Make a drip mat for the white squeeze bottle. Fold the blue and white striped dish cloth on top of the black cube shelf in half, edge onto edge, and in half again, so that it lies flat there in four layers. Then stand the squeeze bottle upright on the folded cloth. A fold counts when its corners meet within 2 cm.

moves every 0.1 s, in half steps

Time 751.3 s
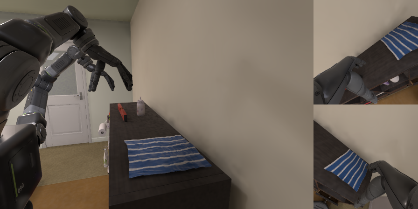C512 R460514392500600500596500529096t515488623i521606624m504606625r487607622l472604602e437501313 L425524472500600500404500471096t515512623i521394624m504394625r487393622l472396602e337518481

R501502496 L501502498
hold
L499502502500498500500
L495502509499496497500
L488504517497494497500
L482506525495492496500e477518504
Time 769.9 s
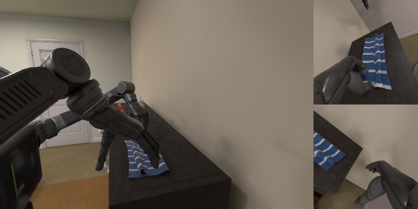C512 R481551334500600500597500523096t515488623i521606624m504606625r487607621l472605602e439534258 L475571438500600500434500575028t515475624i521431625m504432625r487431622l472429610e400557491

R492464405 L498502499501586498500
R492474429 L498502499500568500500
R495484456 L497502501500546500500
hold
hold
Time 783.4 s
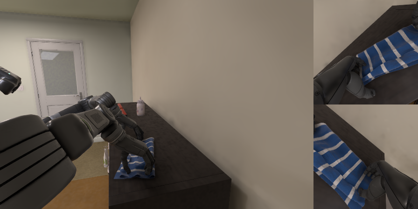C512 R481584376502600501598498521042t516521624i521578625m504579625r488577622l472579609e458528292 L466584433497600499402497479081t515497625i521405625m505398624r487410622l473408608e397550491

Ri500497500m500497500r500498500l500498500 L492504497501500498500i500506501m499507501
Rt500502500i500498500m500497500r500496500l500496500 L492504497i500504500m499508501
Rt500499501r500496500l500496500 L491504497501500498500i500504500m499507501
Rt500498501r500497500l500497500 L491504497501500498500m500507501
Rr500498500l500498500 L491506497i500501500
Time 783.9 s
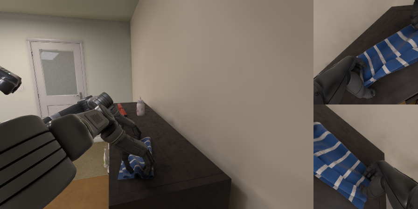C512 R482584376502600501598497521032t515528623i521575625m504576625r488572622l472575609e458528291 L464584433499600500402499479072t515497625i521412625m504407625r487410622l473408608e396550492

Rm500499500r500498500l500498500 L491506497501500498500i500499500m500505501
Rt500497501 Li500498500
L492504497
hold
Lm500503500
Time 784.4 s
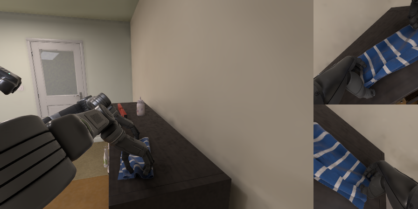C512 R482584376502600501598497521031t515528623i521575625m504575625r488570621l472573609e458528291 L463584433501600500402501479072t515497625i521410625m504410626r487410622l473408608e395550492

Rt500496501
Lm500502500
Ri500501500
R497506497499500502500 Lm500501500
R499504497497500509500
R503500499496500518500
R506500502495500519500 Lm500500501
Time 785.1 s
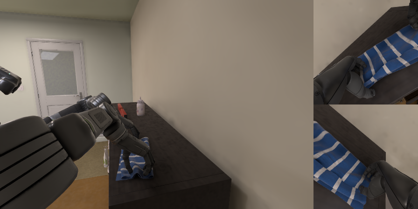C512 R482583376495600499598505521035t515525624i521575625m504575625r488570621l472573609e459528292 L463584433501600500402501479071t515497625i521410625m504411625r487410622l473408608e395550492

R511500504496500518500 L498504499
R519502507
R525502507t500491500i500503500m500504500r500508500l501508500 Lm500499500
R527504508i500504500
R526504510i500505501m500504501
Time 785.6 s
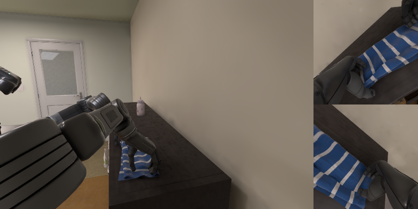C512 R487583378489599498597511521044t515517624i521576625m504577625r488577622l473580610e460529294 L463584433501600500402501479072t515497625i521410625m504410625r487410622l473408608e395550492

R521504508m500503501
R513500505
R508486501e495490502
R503470499e489480502
R494456498502500494500m500499500 Lm500499500
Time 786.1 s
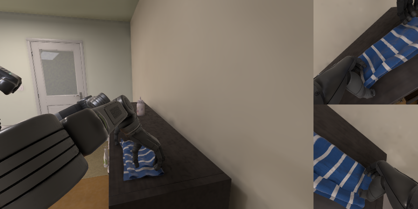C512 R489579379489599497597511521048t515516624i521579626m504580626r488578622l473580610e460528296 L463584433501600500402501479071t515497625i521410625m504411625r487410622l473408608e395550492

R485456495502500488500i500499499
R481466493504500484500
R483478494504500484500i500499500m500499500
hold
Lm500499501
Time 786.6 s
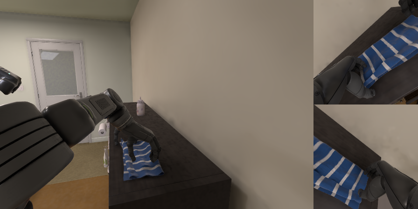C512 R487573378500600500598500521047t515516624i521578626m504578626r488578622l473580610e457524293 L463584433501600500402501479072t515497625i521410625m504410625r487410622l473408608e395551492

R498502499
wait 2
Rt498490501r499498501l499495501 Lm500498501
Rt498496501r499495499
Rt498496501r499495499l499495500 Lm500498500
Rt499495501r499495499l500495500
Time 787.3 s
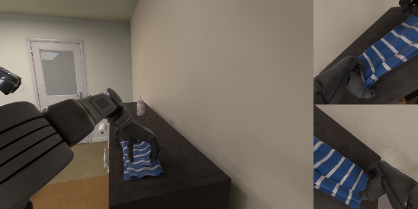C512 R487573378499600500598501521053t513510626i521578626m504578626r486573621l472575610e457524293 L463584433501600500402501479072t515497625i521410625m504410625r487410622l473408608e395550492

Rr499495499l500495500 Lm500498500
Rt499493500r500495499l500495500
Rt498491499r500495499l500495500
Rt498491499r500495499l500495500
Rt499491498r500495498l500495500
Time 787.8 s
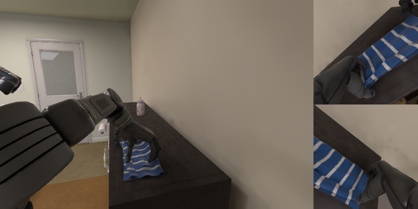C512 R487573378499600500598501521067t511496625i521578626m504578626r486565619l472566610e457524293 L463584433501600500402501479072t515497625i521410625m504410625r487410622l473408608e395550492

Rt499491498r501495498l500495499
Rr501495498l500495499
Rr501495498l501495499 Lm500498501
Rr501495498l501496499
Rr501495498l502496499
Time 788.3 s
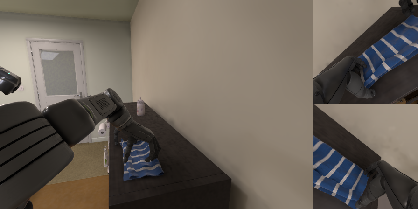C512 R487573378499600500598501521074t510489623i521578626m504578626r487557616l472559609e457524293 L463584433501600500402501479072t515497625i521410625m504410625r487410622l473408608e395550492

Rr501495498l502496499
R501502498t500501501r500495498l502496499
Rr500496498l502496499
Rt500501500r501496497l502496498
R500502500t500499500r501496497l502496498
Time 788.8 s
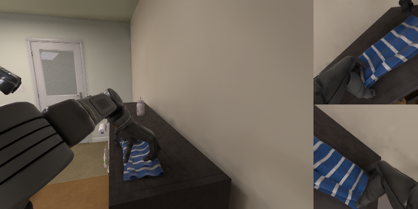C512 R487573378499600500598501521073t510490623i521578626m504578626r488550612l476552606e457524293 L463584433501600500402501479072t515497625i521410625m504410625r487410622l473408608e395550492

Rr501496497l501496498
Rr500496497l501496498
R497502503501496498500r500496497l501496498 L500504500496500501500
R491502512500490500500r500496497l502496498 L499504502489500500500
R485502524498480499500r501496497l502496498 L499502504479500499500m500498500
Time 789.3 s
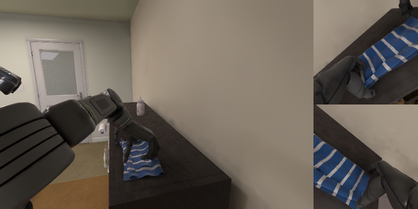C512 R486573379500600500597500525074t510488623i521578626m504578626r489543607l477545603e457525294 L463583433501600496402500479072t515497625i521410625m504410626r487410622l473408608e394551493

R478502537497470501500r501496497l502496498 L498502506471500498500
R474504548496462501500r501496497l502497498 L498502506467500498500
R471504551496460501500r500496497l502497498 L498502506473500499500
R470504553496458501500r500497497l502497498 L499502502481500499500
R471502549497458501500r500497497l502497497 Lm499499500
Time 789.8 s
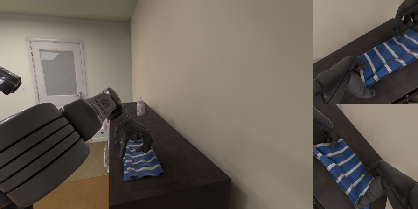C512 R480573391500600496584502553074t510488623i521578626m504578626r490538602l479540600e459526299 L463583433503597477402498479072t515497625i521410625m504409625r487410622l473408608e387556497

R471502549497456501500r501497497l502497497
R469504550497456501500r501497496l502497497 Lr501499500
R470504553497456501500r501497496l502497497e510506538
R468504552497458503500r500497496l502497497
R473504545497460501500r500497496l502497497
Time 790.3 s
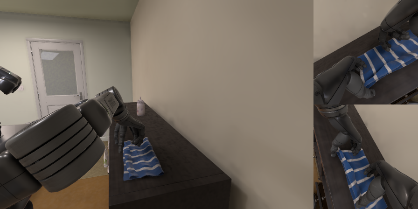C512 R473573404500600493560506580074t510488623i521578626m504578626r491533597l480535595e462528307 L463583433503597476402498479072t515497625i521410625m504409625r488409621l473408608e386557497

R476510538497464501500r500497496l502497497 Lm500500501
R484518526497472501500r500497496l503497497
R487532519r500498496l503498497 Lr499500500
R490540509500494500500r501498496
R493544502r501498496l503500498
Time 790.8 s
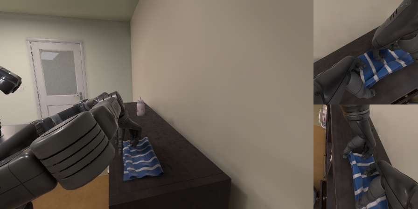C512 R469579409501600491546507588074t510488623i521578626m504578626r491529591l481531591e465532313 L463583433503597476402498479072t515497625i521410625m504409625r487409622l473408608e386557497

R497536497r500498496l502500498
Rr500498496l502500498
R492508493r500498496l502500498
R481502489r500498496l502500498
R472502483l502500498
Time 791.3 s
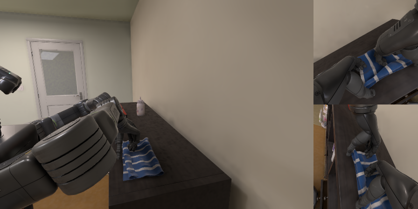C512 R467583408501600492547507588075t510488623i521579626m504578626r492527586l481530587e465534312 L463583433503597476402498479072t515497625i521410625m504409625r487409622l473408608e386557497

R466502481r500499497l502500498
R465502479
R465502479r500500498l503500498e490484486
R473502475r500500498
R483502470r500500498l502500498 Lm500500501
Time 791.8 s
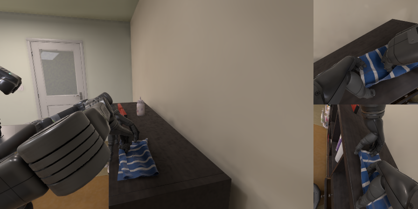C512 R461583404502600492547507588075t510488623i521580626m504578626r492526583l482529585e464531309 L463583433503597476402498479072t515497625i521410625m504409625r487409622l473408608e386557497

R492502463r500500498
R502502460
R508502460r500500498l502500498 Lm499500500
R510502461
R508502460
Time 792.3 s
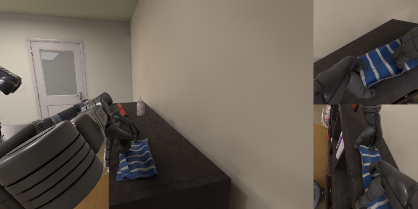C512 R461583395502600492547507588075t510488623i521579626m504578626r492526580l482529582e463532300 L463583433503597476402498479072t515497625i521410625m504410625r487409622l473408608e386557497

R507502462r499501499l502501498
R507502470
Rr500501499
Rr500500498l503500498
Rr500500498
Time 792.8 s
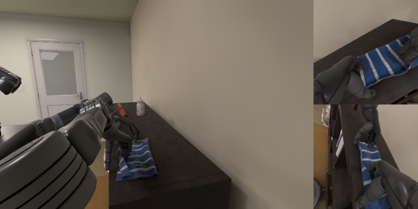C512 R462583391501600492547507588075t510488623i521579626m504578626r492527578l482529580e463534295 L463583433503597476402498479072t515497625i521410625m504410625r487409622l473408608e386557497

Rl502500498
R499502496r499501499l502500498
R503502480r499501499
R507502464r500501499l502500498
R510502448r500501499
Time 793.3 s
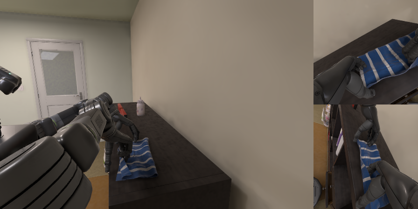C512 R463583387501600492547507588075t510488623i521579626m504578626r492528575l482529578e462535292 L463583433503597476402498479072t515497625i521410625m504410625r487409622l473408608e386557497

R512502443r500501499e485512443
R514502439r499501499l502500498e481512442
R513502441500502500500r499501498e479512441
R511502440500506500500
R511502440500508500500r500501498l502501498 Lm500499500
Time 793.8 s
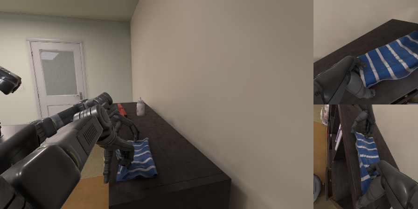C512 R466583373501600492549506587075t510488623i521579626m504578626r491529573l482529576e458538278 L463583433503597476402498479072t515497625i521410625m504410625r487409622l473408608e386557497

R511502440500510500500
R512498443500510500500
R515486448498508499500r500501499l502500498
R518474457498506499500
R520466475499508502500r499501499 Lr501500500
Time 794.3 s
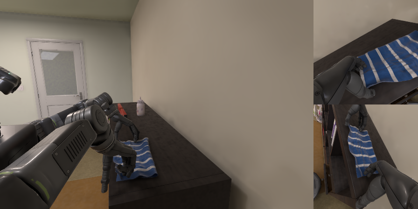C512 R470579361501600492554507584074t510488623i521578626m504578626r492531571l482529573e453542267 L463583433503597476402498479072t515497625i521410625m504409625r487409622l473408608e386557498

R521468495499514502500r499501499l501501499
R522480516499526502500r499501499l501501499
R521494531500534500500r500501498l501501498e511462545
R520504539499540502500 Lm500500501
R519506541499542502500l502500498
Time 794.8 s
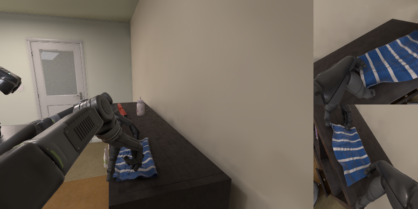C512 R475576366497600491573508568074t510488623i521578626m504578626r491532568l481530571e454536273 L463583433503597476402498479072t515497625i521410625m504409625r488409621l473408608e386557497

R519508541499542502500r499501499l502500498
R518508538500540500500
R516510531500536500500
R513512524500530500500l501501499
R508518518502518501500
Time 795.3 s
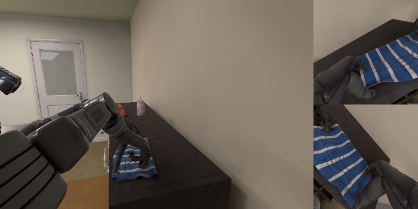C512 R479578374494600493589509544074t510488623i521578626m504578626r491533567l481531570e458530286 L463583433503597476402498479072t515497625i521410625m504410626r488409621l473408608e386557497

R504526512500508500500l501501499
R502530507500502500500l501500498 Lm500500499
R501530503
R500522500l502501498
R502512501 Lm499500501
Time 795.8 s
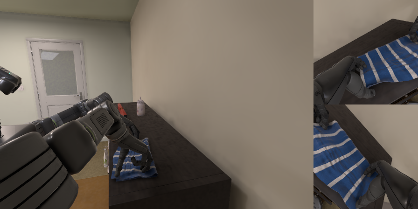C512 R479583375494600493590508542074t510488623i521577625m504578626r491533567l481531568e460532289 L463583433503597476402498479072t515497625i521410625m504410625r488409621l473408608e386557497

R509508503 Lr499500500
R523506508l501501498
R532506512e505500515
R536504513m500501500e505498517
R526490510l501501498
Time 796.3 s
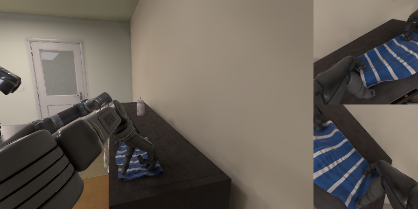C512 R485583378494600493590509542073t510488623i521576625m504577625r491533567l481532566e461532291 L463583433503597476402498479072t515497625i521410625m504409625r487409621l473408608e386557497

R517472506
R508458503
R503458499l501501498
R499472497
hold
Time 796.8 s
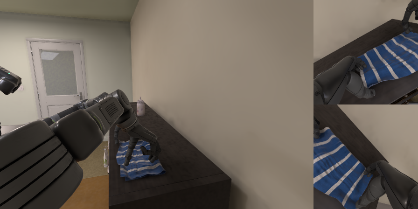C512 R487575378493600493590509542074t510488623i521578626m504578625r491533567l480533564e460530292 L463583433503597476402498479072t515497625i521410625m504410625r487409621l473408608e386557497

Rl501501498
hold
hold
L501502498502502507500
L503500499506506513500
L507494498513512522500
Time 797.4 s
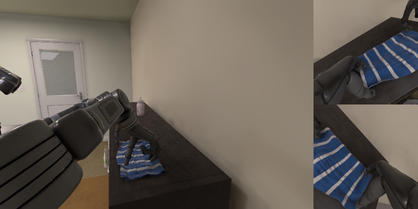C512 R487575379493600493590509542074t510488623i521578626m504578625r491533567l480534563e460530292 L463582433498598478402494482072t515497625i521410625m504410625r487409621l473408608e388556497

R498504499 L507490498517516530500
R500516500498500506500 L510486497519518535500m500499500
R504528501496498511500 L510486495520518533500
R511538504492498516500 L512488496518516528500
R520538509492498516500 L518492496513512522500
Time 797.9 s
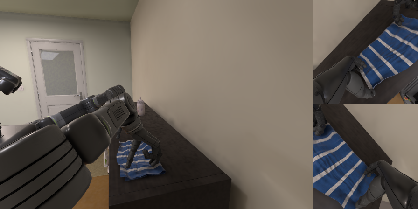C512 R488580379486598489589517543074t510488623i521578626m504578625r491533567l480534563e461531294 L465579434471596495405471492072t515497625i521410625m504409625r487409621l473408608e401550489

R534526512494498511500 L532500499508506514500e537480469
R543512516 L546506502
R552502515 L557506508
R552498515 L560504511
R545480512 L559502513
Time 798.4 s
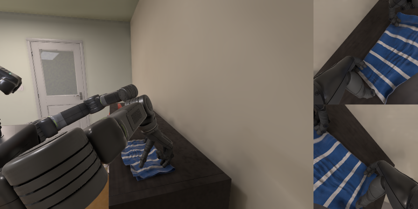C512 R499582383483598487588521543074t510488623i521578626m504578625r491533567l480534563e465535301 L477580435467594497406467493072t515497625i521410625m504409625r487409621l473408608e409548482

R531458509 L557498514
R515444505e491476518 L546480513
R503450503e489476513 L533462508
R498470499 L518448502
L510452502
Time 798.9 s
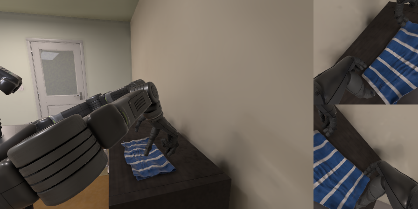C512 R502572384483598487588521543074t510488623i521578626m504578625r491533567l480534563e464531305 L486574438467594497406467493072t515497625i521410625m504409625r487409621l473408608e415545476

L502468501
R500500500
hold
hold
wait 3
R496502499
